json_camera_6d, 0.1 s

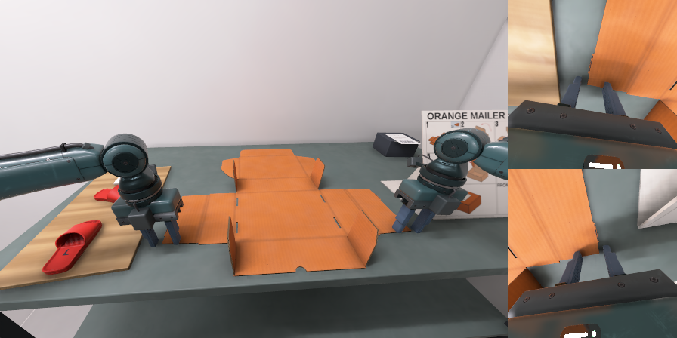R 369 138 451, -8 87 48, 99 4 10, 40. L -199 156 420, 7 86 50, 100 -9 2, 40. Base. Head 1 30. Camera 358, 0 -87 -50
{"right": {"position": [0.369, 0.138, 0.451], "rotation": [-0.070, -0.486, 0.871, 0.994, 0.036, 0.100], "gripper": 0.040}, "left": {"position": [-0.199, 0.156, 0.420], "rotation": [-0.063, -0.494, 0.867, 0.995, -0.093, 0.019], "gripper": 0.040}, "base": [0.000, 0.000, 0.000], "head": [0.020, 0.519]}

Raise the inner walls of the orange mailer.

{"right": {"position": [0.362, 0.138, 0.454], "rotation": [-0.068, -0.482, 0.874, 0.994, 0.038, 0.098], "gripper": 0.040}, "left": {"position": [-0.189, 0.157, 0.425], "rotation": [-0.063, -0.490, 0.869, 0.995, -0.098, 0.017], "gripper": 0.040}, "base": [0.000, 0.000, 0.000], "head": [0.020, 0.519]}
